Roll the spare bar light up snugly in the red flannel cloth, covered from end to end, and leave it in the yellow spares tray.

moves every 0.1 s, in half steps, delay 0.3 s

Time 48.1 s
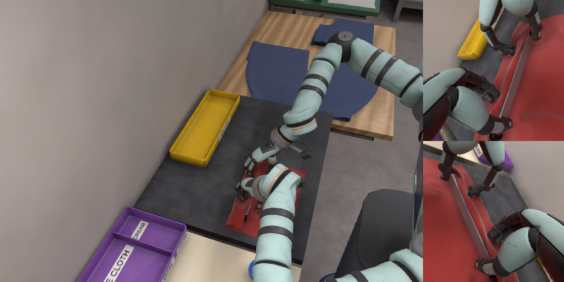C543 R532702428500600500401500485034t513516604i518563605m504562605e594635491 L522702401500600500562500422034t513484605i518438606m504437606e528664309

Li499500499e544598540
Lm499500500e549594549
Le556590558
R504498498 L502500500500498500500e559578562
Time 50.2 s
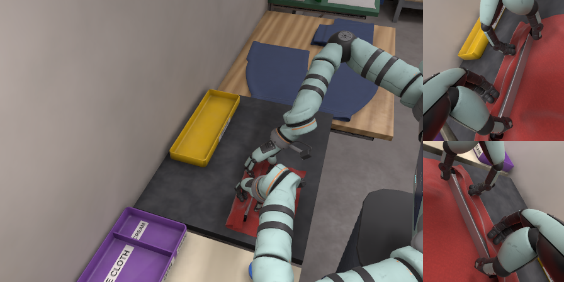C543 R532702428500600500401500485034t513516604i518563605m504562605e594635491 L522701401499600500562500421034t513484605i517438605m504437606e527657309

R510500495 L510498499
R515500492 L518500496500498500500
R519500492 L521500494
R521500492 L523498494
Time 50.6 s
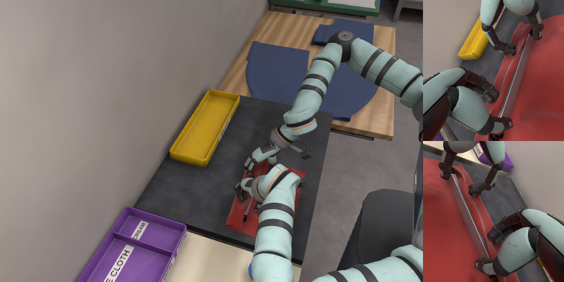C543 R532702428500600500401500485034t513516604i518563605m504562605e594635491 L522701401500600500562500421034t513484605i517438605m504437606e526654308

R523500492m500501500 L521500492m499500500
R523500492 L521500492
R523502492 L523502492
R523504492 L525504491
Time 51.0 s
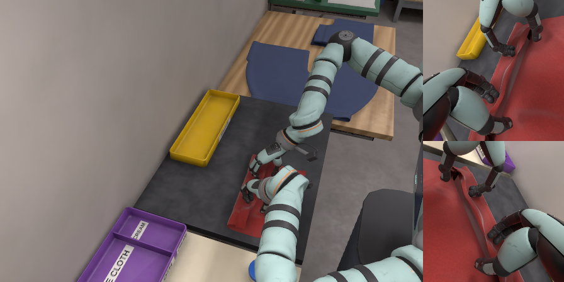C543 R536702426500600500401500485034t513516604i518563605m504563605e594635491 L526702400500600500563500422034t513484605i517438605m504437606e527654308

R525506489 L527506489
R527506489 L527506489
R517504494 L517504494
hold
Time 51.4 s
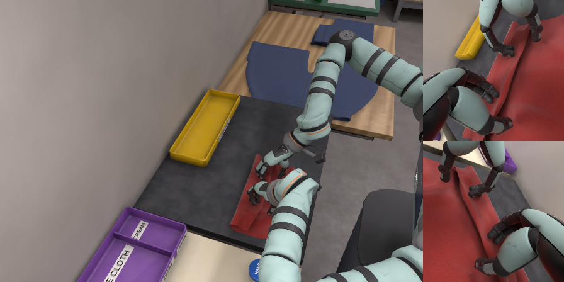C543 R540702424499600500401499485034t513516604i518563605m504563605e594635492 L531702398499600501563501422034t513484605i517438605m503438605e527654307

hold
hold
hold
hold
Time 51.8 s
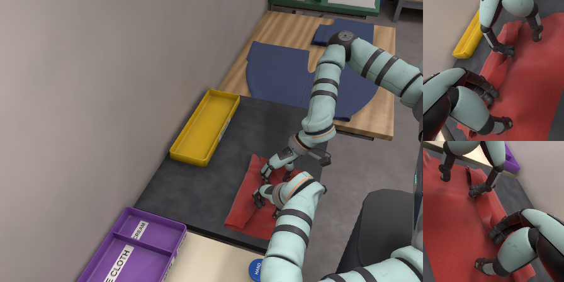C543 R543703423500600500401500485034t513516604i518563605m504563605e594635492 L534703397500600500563500422034t513484605i517438605m503437605e527655307

L502496500
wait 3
R502498500 L502498500
R502500500e500500498 L502500500e504496500
Re501496494 Le508492499
Re503490492 Le512490499
Re503490492 Le514490499
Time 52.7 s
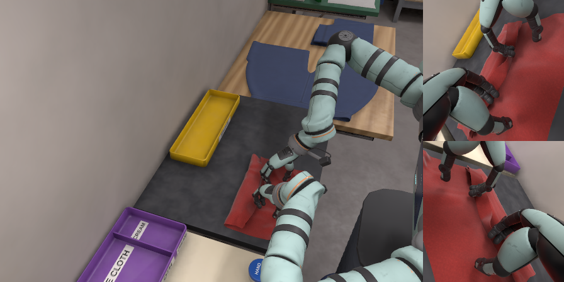C543 R543704423500600500401500485034t513516604i518563605m504563605e594635492 L534703397500600500563500422034t513484605i517438605m503437605e527655307

Re505490491 Le516488498
R502498500e505492491 L502498500e516488498
Re505492491 Le514488499
R502498500 L502498500
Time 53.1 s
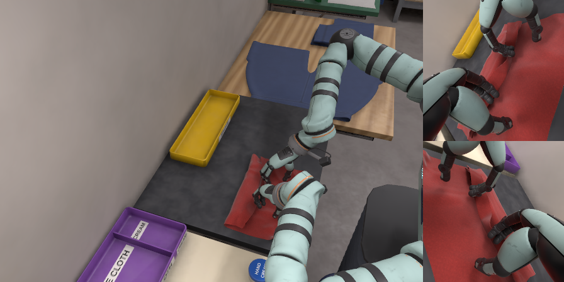C543 R543703423500600500401500485034t513516604i518563605m504563605e595633490 L534703397500600500562500422034t513484605i517438605m503437605e529652306

Re502496496 L502496500500500500500e504494500
hold
hold
hold
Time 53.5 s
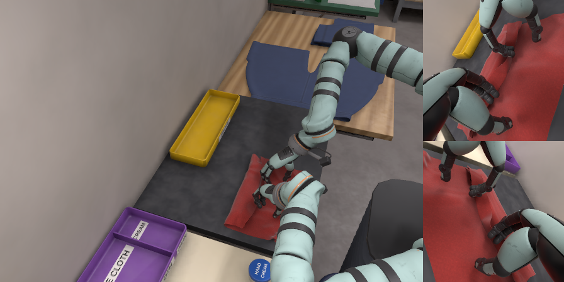C543 R543704423500600500401500485034t513516604i518563605m504563605e596630489 L534703397500600500562500422034t513484605i517438605m503437605e532649306

hold
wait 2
R518496496 L515496490500502500500
R534494496500496500500 L528496479500504500500
R541488512500490500500 L525492465500510500500
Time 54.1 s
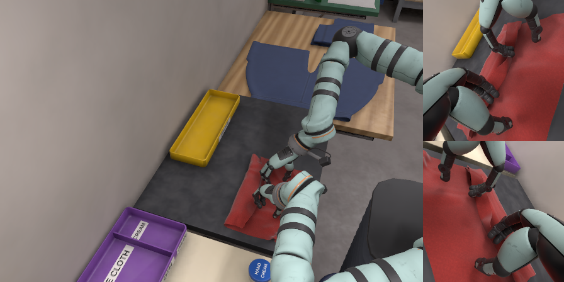C543 R543703423500600500401500485034t513516604i518563605m504563605e596630489 L534703397500600500562500422034t513484605i517438605m503437605e532649306

R543486528500484500500 L517486454500516500500
R542486536500480500500 L510484447500518500500
R538486538500480500500 L507486447500518500500
R534496533500488500500 L505496455500514500500
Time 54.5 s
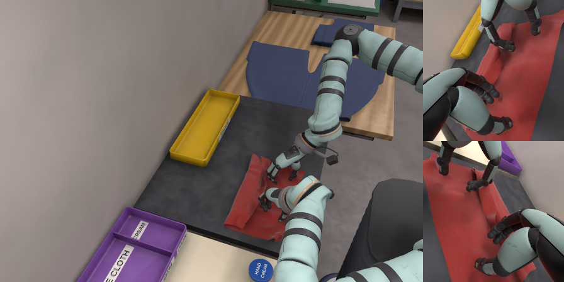C543 R549702424500600500402500482034t513516604i518563605m504563605e599629491 L538703392500600500559500419034t513484605i517438605m503437605e534648302

R527506523500494500500 L506506465
R515506512 L504506481
hold
hold
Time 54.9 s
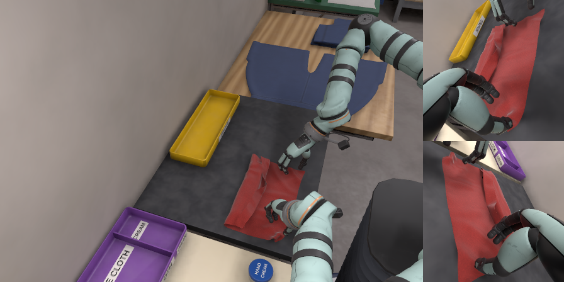C543 R557701432499600500405499469034t513516604i518563605m504563605e611626499 L539701381500600501549501413034t513484605i517438605m503437605e539643288

hold
R502510498502500498500 L495504513498502500500
R502520498 L491514525
R500520500 L493518525
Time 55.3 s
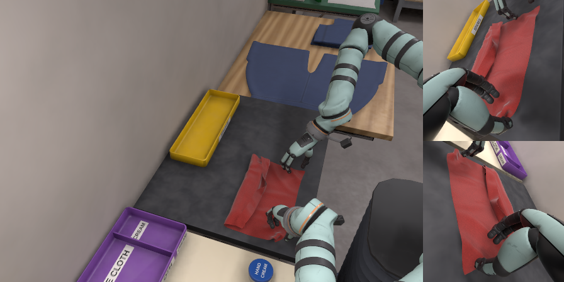C543 R558702433500600500405499468034t513516604i518563605m504563605e613626501 L540702379500600500548500412034t513484605i517438605m503437605e540643286

R502516500 L496518517
R502514500 L499518508
R502512498 L500516502
R500508498 L500508504m501500500
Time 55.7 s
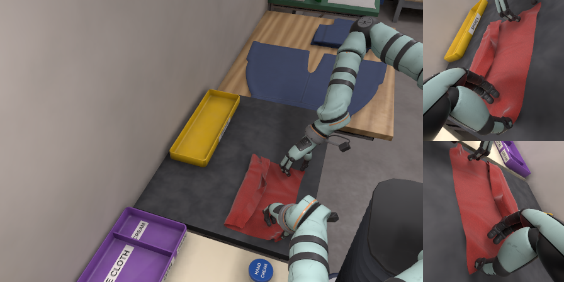C543 R558706433501600500405501468034t513516604i518563605m504563605e611629500 L538705383500600499547499412034t513484605i517438605m503437605e538646290

R494508497m500500501 L497508506
R490508497i500500501 L495508509i501500501
R488508497 L493508511
R488508497m500502501 L493508511t502496500i501499501m500498501
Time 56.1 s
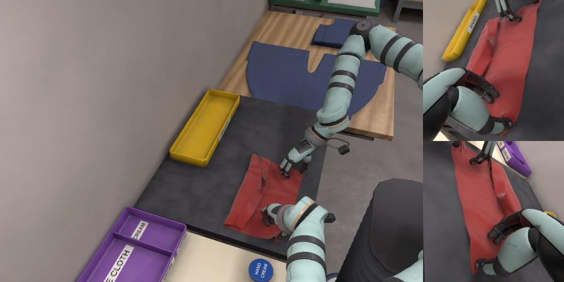C543 R558707433500600501405500468034t512516604i517562605m504562605e611631500 L537707384500600499547500412034t512485605i517438605m503438605e538648292

R490508497t502502501i501504501m500503501 L493508509i500496501
Ri501506501 Lt502495500m500497501
Rt502503500i501507501m500504501 L498508502i500495501
R498508502t502504500 Li500494501
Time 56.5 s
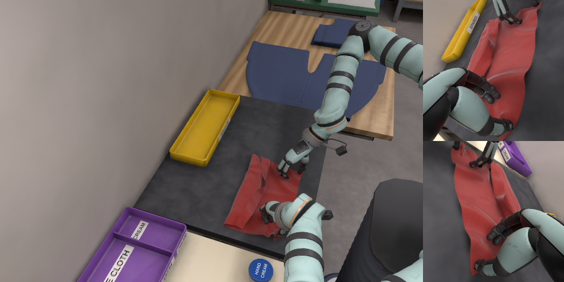C543 R556707432500600500405500468032t512514604i517558605m504560605e609631499 L536707386500600499547500412034t512487605i518441605m504439605e537649294

Rt502505500i500505501 Lt501496499i500494500
Ri500503501 Lt501496499i500497500m499499500
R498508500t500507499i500496500m500496500 L500508502t500494500i500504500m500504500
R496508498t500507500i500495500m500495500 L498506504t500496500i500504500
R496508498i500494500m500495500 L498506504i500504500m500504500
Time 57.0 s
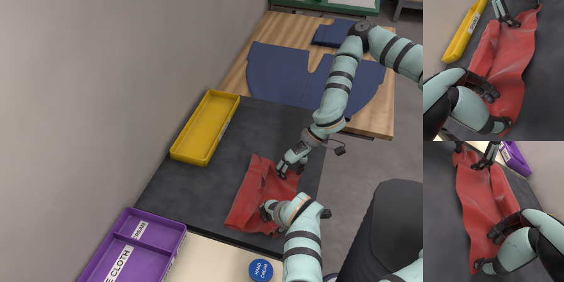C543 R555707432500600500405500468034t513516605i518562605m504563605e608631498 L536707387500600500547500412032t513483604i518438605m504438605e536649295

Rt500504500i500495500m500495500 Lt500496500i500504500m500505500
R500508500t500505500i500495500m500495500 Li500504500
Rt500506500i500495500m500495500 L502506500i500504500m500504500
R500508500i500495500m500495500 Lt500496500i500504500m500504500
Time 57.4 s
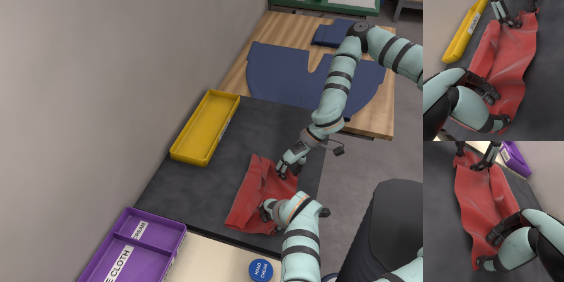C543 R554707431500600500405500468025t513520605i518557605m504558605e608631498 L535707388500600500547500412025t513480604i517442605m504442605e536649295

Rt500507499i500495500m500495500 Li500504500m500504500
Rt501509499i500495500m500495500 Lt501495500i500504500m500504500
Ri500495500m500495500 Li500504500m500504500
R500508500t501507500i500495500m500495500 Lt501495500i500504500m500504500
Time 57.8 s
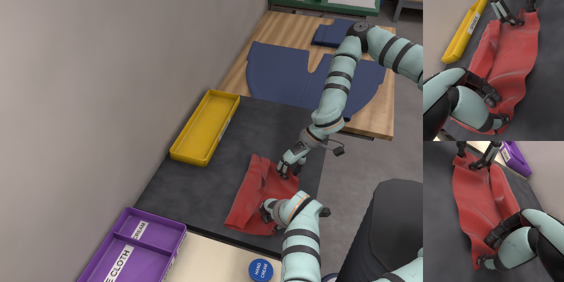C543 R554707431501600501405501468017t512522605i518551605m504552605e607631498 L536707388500600500547500412018t512477604i517447605m504447605e536649296

Rt500505500i500495500m500495500 Lt500494500i500504500m500504500
Rt500506500i500495500m500495500 Lt500494500i500504500m500505500
Rt501507500i500495499m500495500 Lt501493499i500504500m500505500
Rt501507500i500495499m500495500 Lt501492499i500505500m500505500
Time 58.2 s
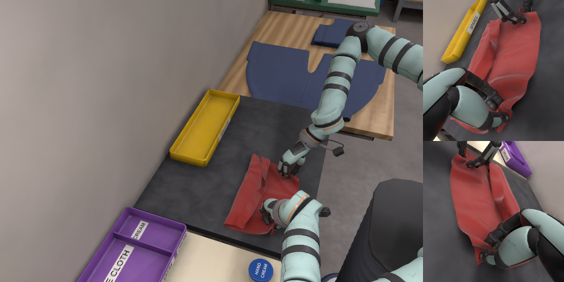C543 R554707431500600501405501468003t512529605i518544605m504546605e607631498 L536707388500600499547499412011t512475605i517452605m504452605e536649296

Rt501506498m500498499 Lt501492499i500505500m500505500
Rt501512496i499492497m500496498 Lt501493500i500505499m500505500
Rt502516494i498490496m500495497 Lt500494500i500505499
Rt502517494 Lt501496499i500503499m500501499
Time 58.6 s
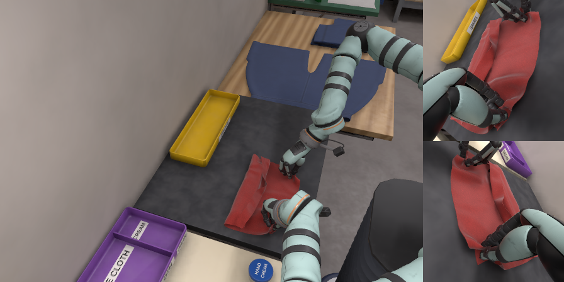C543 R554707431500600501405501468000t512530606i518541605m503542606e607631498 L536707388500600499547499412001t512471605i518456606m504458605e536649296

Lt501490497i499506498m500503499
R498502502 L498502500t502486495i499509496m500505497
R496492500 L498492502t502485495i499510496
R496482500 L496482504
R498472500 L498472504
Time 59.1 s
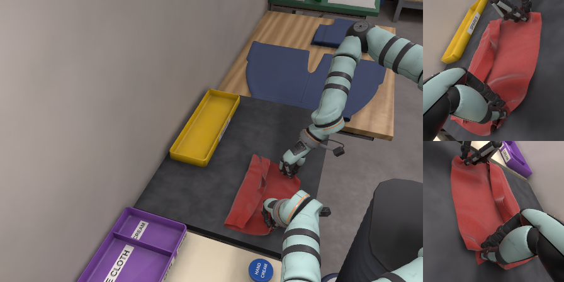C543 R554707431501600501405501468000t512531606i518540605m503541606e607631498 L536707388500600499547500412000t512469605i518458605m503460606e536649296

R496470500 L498468502m501505498
R494470501 L496470502
R494478503 L496480502
L498492502
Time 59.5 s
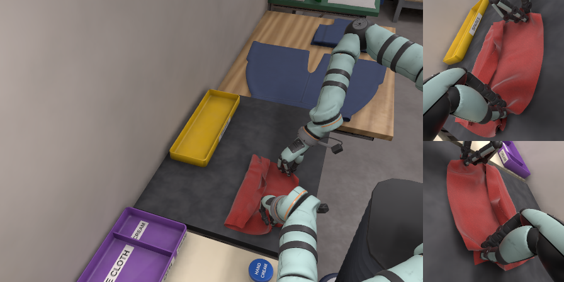C543 R553704431501600500405501468000t512531606i518540605m503541606e608628498 L534704389500600499547499412000t513469605i519460605m503461605e535647296

R500498500
hold
hold
hold
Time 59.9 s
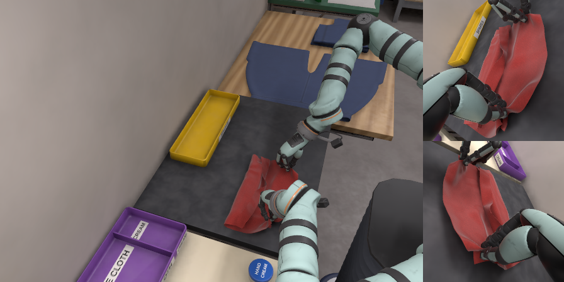C543 R552700432501600500405501468000t512531606i518540605m503541606e608625498 L533700390500600500547500412000t513469605i519460605m503462605e535644296

hold
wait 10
R494490503497508494500 L494492501497498492500
R485480508497514488500 L486486503494494485500
R479476510497516486500 L481484506492492481500
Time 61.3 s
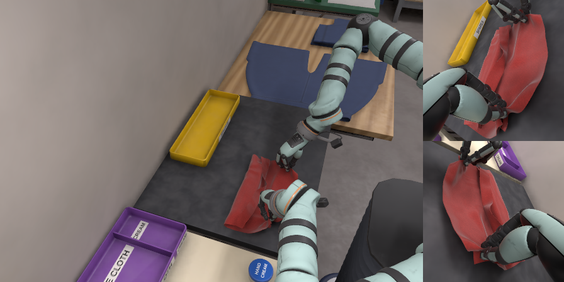C543 R552700432501600500405501468000t512531606i518540605m503541606e608625497 L533700390500600500547500412000t513469605i519460605m503462605e535644296

R475476513496520484500 L479482508490492481500
R473478515496520484500 L477482508490492479500
R473478513496520484500 L475484509490492479500
R471482513496518484500 L475486511492494481500
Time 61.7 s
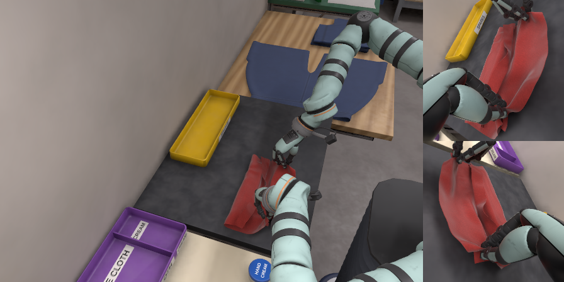C543 R549698433506600499403506475000t512531606i518540605m503541606e606622496 L531699390508600497550493413000t513469605i519460605m503462605e534641299

R469484515498518484500 L473486511490494481500
R469486515498518484500 L471488511490492481500
R469488515498516484500 L473490509490492483500
R471492513500516484500 L475492509490494483500
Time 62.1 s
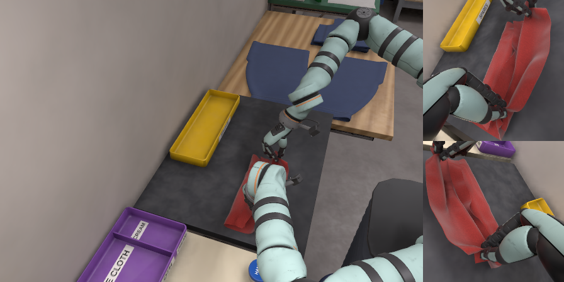C543 R542693436520598493402519491000t511531606i518540605m503541606e603618493 L525695392526596490552477418000t513469605i519460605m503462605e532637304

R473494513501516486500 L477496508490496483500
R477498512501516486500 L479498508490496485500
R477502510501514486500 L481500508490494485500
R477504510501514486500 L481504508490494485500
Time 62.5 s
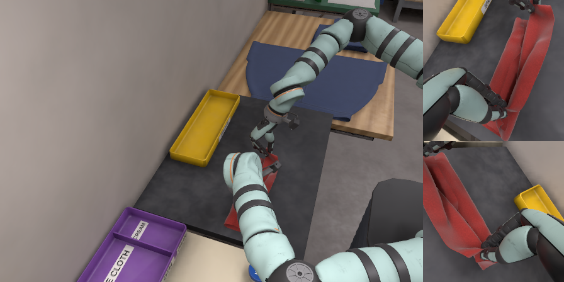C543 R535691439531594489405532503000t511531606i518540605m503541606e599618489 L519694394541590484552463423000t513469605i519460605m503462605e530636311

R479508510503514486500 L481506506491496487500
R481510510503512488500 L483508506491496487500
R483512510501512488500 L485510506491496489500
R485516510501510490500 L488510505493496489500
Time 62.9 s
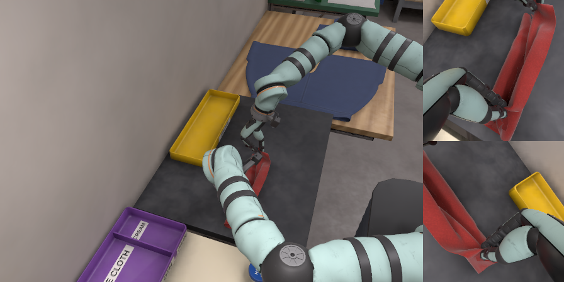C543 R530692441540590484411543514000t511531606i518540605m503541606e593619484 L515694396552583479549451428000t512469605i519460605m503462605e529637319

R487518507503510490500 L490512505493496489500
R489518507503510490500 L490514503493496491500
R490520505503508492500 L490512503493496493500
R490520505503508492500 L492512503493498493500
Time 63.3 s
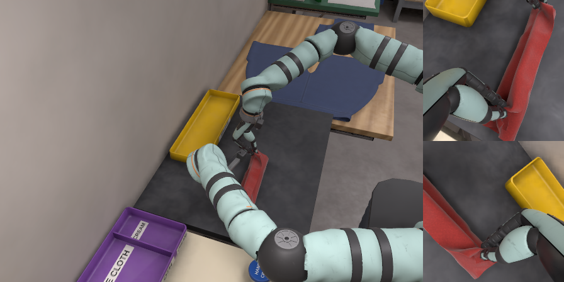C543 R526695443547586481416551521000t511531605i518540605m503541606e589622479 L511696397560576476546442432000t512469605i519460605m503462605e528639327

R492518505501506492500 L494512503495498492500
R498510502
R502502500502502500500 L502500500498500500500
hold
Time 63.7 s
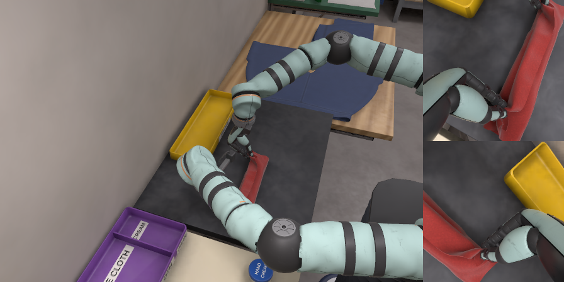C543 R523700445553582479423557528000t511531605i518540605m503541606e584626473 L508700398567569474542435437000t512469605i519460605m503462605e529641334

L504496500500500500500
hold
hold
hold
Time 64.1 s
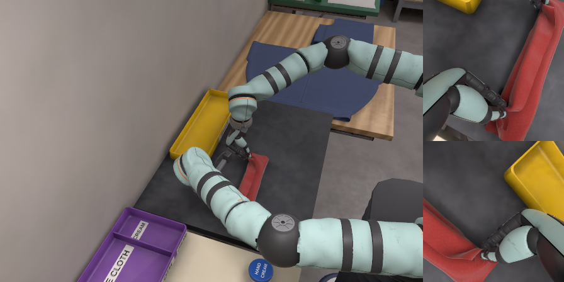C543 R522702445555581479425559530000t511531605i518540605m503541606e583628471 L508701398569567473542433439000t512469605i519460605m503462605e529642336

hold
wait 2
R498504502 L494502503
R496510502 L488506505
R498506502 L492504503
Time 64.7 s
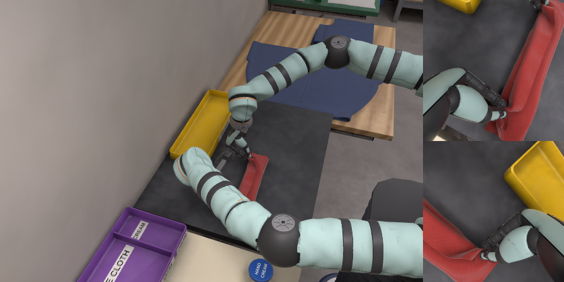C543 R522702445555581479425558530000t511531605i518540605m503541606e583628471 L508701398569567473541433439000t512469605i519460605m503462605e529642336

hold
hold
hold
hold
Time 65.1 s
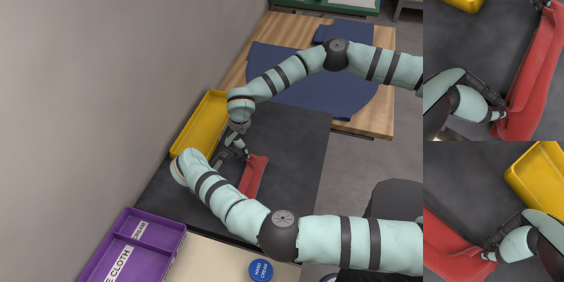C543 R521703446555581479425559530000t511531605i518540605m503541606e583629470 L506702399569567473541433439000t512469605i519460605m503462605e530644339

R500498500498500500500t502516495 L500496500
R498498502t502511496i499497498m501500498 L498496502t501490497i498503499m501499499
R494500505t501501499i500509502m501508500 L494498505t501500498i499492501m500490500
R488502505t501494499i500513501m500513500 L488500505t500506499i499491500m500483502
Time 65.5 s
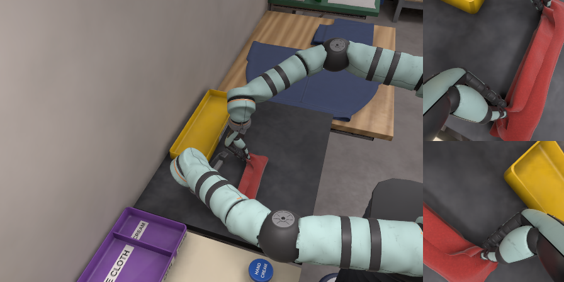C543 R521703446555581479425558530000t511531605i518540605m503541606e583629471 L506702399569567473541433439000t512469605i519460605m503462605e530644339

R483500506t501492499i500515501m500512500 L483500508t501508499i500485500m501485500
R481496508i500511499m500507500 L481498508500500502500t500507500i500488500m501492499
R488488503501496508500t500496500i500505499 L490488505503502510500i500493500
R496478498502492516500 L500478504508502515500
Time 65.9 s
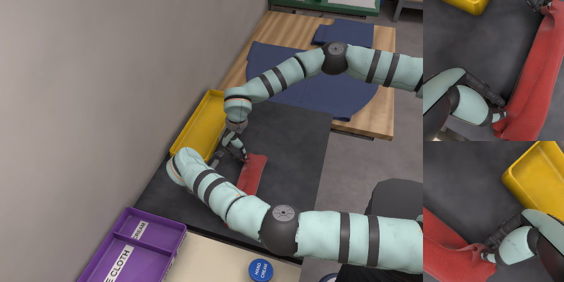C543 R519704446555581478425559529003t512531605i518545606m504548605e582631469 L504702400569567473541433439003t513469604i518455606m503453606e530644342

R500470498502490518500 L504470502510502519500
R502468496500488520500 L506468501510502521500
R503470494500488520500t500501500 L506470501510502521500e492474461
R505474491502488520500 L506474501512502521500
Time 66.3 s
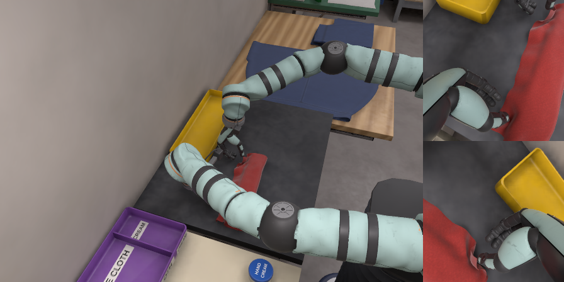C543 R515702447550585481420553527019t512523604i518555605m503554605e581630468 L500700402564573475546438436019t513476604i518445606m504445605e530643343

R510480485502486520500 L514478501512502521500
R520486476502484520500 L522484500510502523500
R527490471502482520500 L530490499511502525500
R529492469502482520500 L538494498511504525500
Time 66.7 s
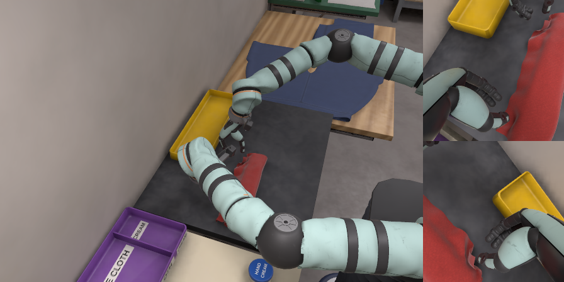C543 R515696446537592486410540519018t512524604i518555605m503554605e586625475 L501695403550585480554452430019t513476604i518445606m504445605e528637333

R529494469504482520500 L540498496510504523500
R529496469504482518500 L538498496511502525500
R529498469502482518500 L538496498511502525500
R529496469502482520500 L538496498510502523500
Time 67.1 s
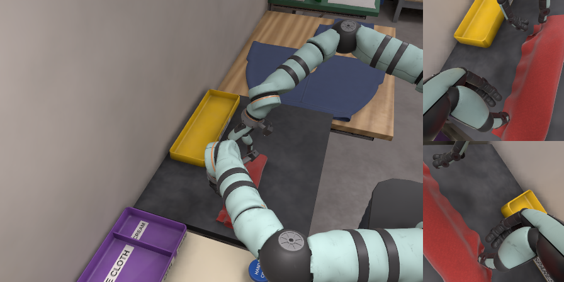C543 R519695441526596492404526509018t512524604i518555605m503554605e590621481 L506694403534593486559467427019t513476604i518445606m504445605e528634322

R531496469504482520500 L538498498511504525500
R529498471504482518500 L538500498511504525500
R528508475501486514500 L534510496510502517500
R524516481501492510500 L528518495505500512500
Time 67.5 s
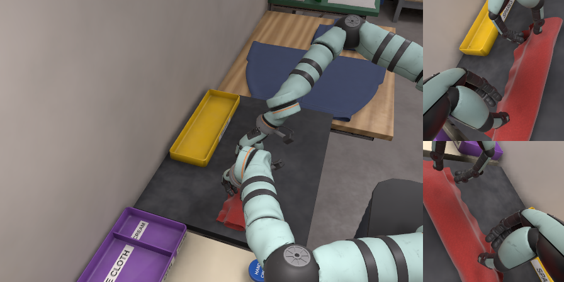C543 R526695433510600498401509494018t512524604i518555605m504554605e593620484 L514694402513599494563487423019t513476604i518445606m504445605e529632315

R513512489500496504500 L516514496503500506500
hold
hold
hold
